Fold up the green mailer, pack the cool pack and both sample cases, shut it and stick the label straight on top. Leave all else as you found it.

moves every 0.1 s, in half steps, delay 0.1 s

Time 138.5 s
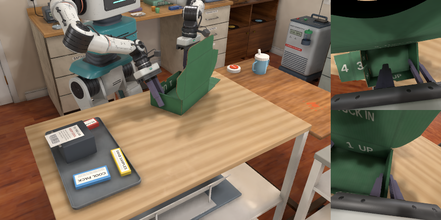C532 R499666522544582463448489415022e428581492 L528646557495599491445490417000e540586637

L567502612505500498500
L567502612505500498500e515488602
L567508612508500497500e508486598
L568514611508500497500e499490592
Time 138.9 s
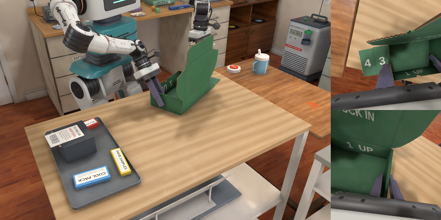C532 R499667522544582463448489415022e428581492 L543646582497600495445494417000e544585661

L568526606506500496500
L566538601506500496500
L554562580506500496500
L537578554505500498500
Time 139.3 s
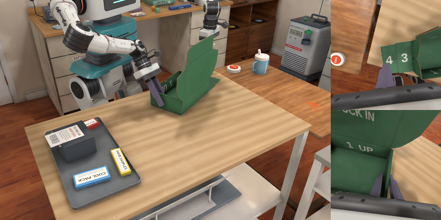C532 R499666522544582463448489415022e428581492 L557655604499600499445499417000e541585678

L518560528
L506530507
hold
L499502497
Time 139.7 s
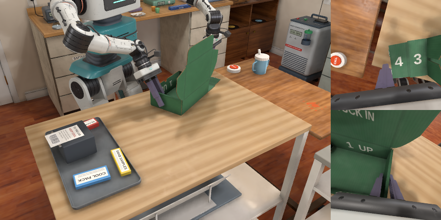C532 R499666522544582463448489415022e428581492 L559664608500600500445500417000e540588680

hold
hold
L500500500
hold
L500498500
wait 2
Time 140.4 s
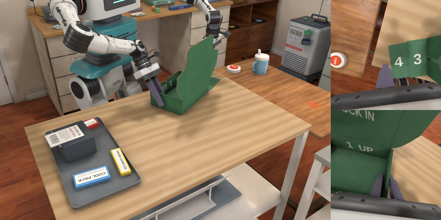C532 R499667522544582463448489415022e428581492 L559664607500600500445500417000e540588680

hold
R503474497514508517504
R503446497529514533500
R507434499536510536500
R504440495541504536500
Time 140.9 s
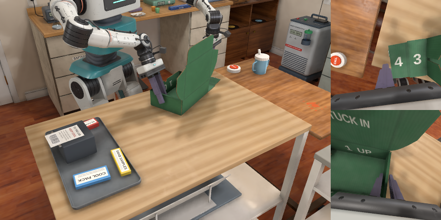C532 R500659522528592472444492417022e428572491 L559664607500600500445500417000e540588680

R499460484540502538500 L500500500
R491482476535502538500e515490505
R491512485522500523500e515502507
R497530497e509512504
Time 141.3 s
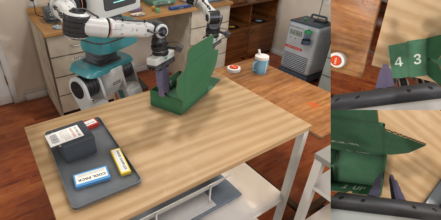C532 R500652518501600499443500418026e430569492 L559664607500600500445500417000e540588680

R497526501e502514501 Le502492501
hold
hold
hold
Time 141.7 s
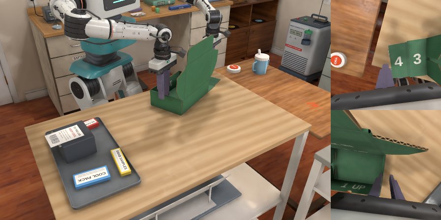C532 R499654518501600500444501417026e430570492 L559663607500600500445500417000e540587680

L501526494
L502550490500502500500
L502546492
L501528494
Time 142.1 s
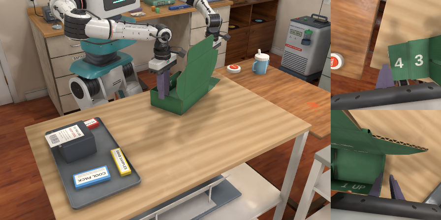C532 R499654518501600501444501417026e430570492 L559670606500600500444500417000e540590677

L493512490
L491498487
L493478486
L495456487
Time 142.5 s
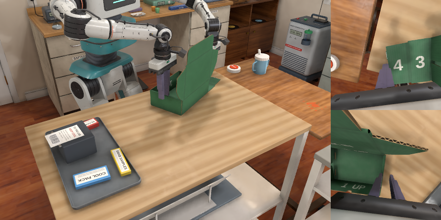C532 R499654518501600500444501417026e430570492 L558672605500600501444501417000e540591676

L490446480494500504500
L486448474488500508500
L479454464485500509500
L476460462485500509500
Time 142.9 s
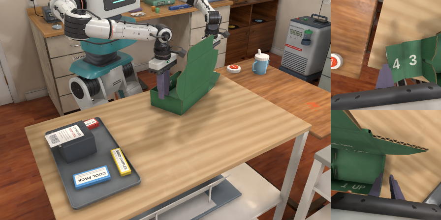C532 R499654518501600500444501417026e430570492 L556661602498600496444496417000e541588677

L490486482487502509500
L509514509487502509500
L519526522484500510500
L518526524484500510500
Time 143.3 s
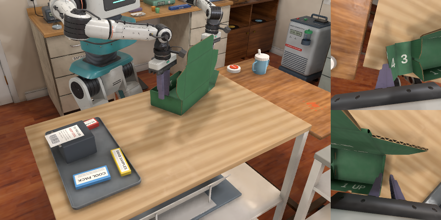C532 R499654518501600500444501417026e430570492 L556660601490598485445482419000e539588683

L515532520487500509500
L511540514484500510500
L510542511484498510500
L507540508484498510500
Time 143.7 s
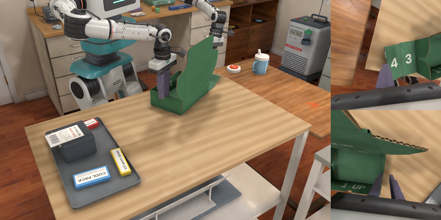C532 R499654518501600501444501417026e430570492 L558667605483595475446470421000e536591689

L497522492483500512500
L488500479480500515500
L485480475477500516500
L483468475475500517500
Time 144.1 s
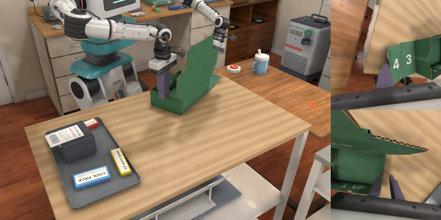C532 R499654518501600501444501417026e430570492 L557670603474589462451454426000e534593691

L476478465471500520500e496506505
L476496462471500520500
L478508466478500514500
L482508472487500509520
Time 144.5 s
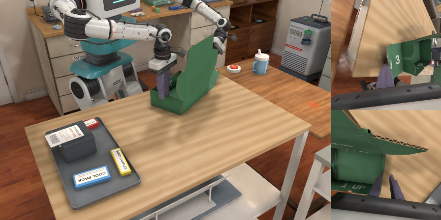C532 R499654518501600500444501417026e430570492 L552666596463575445458433438000e533596691

L486488478497500501500
L490470482507500494540
L487458476512500492533
L476460465515500491517
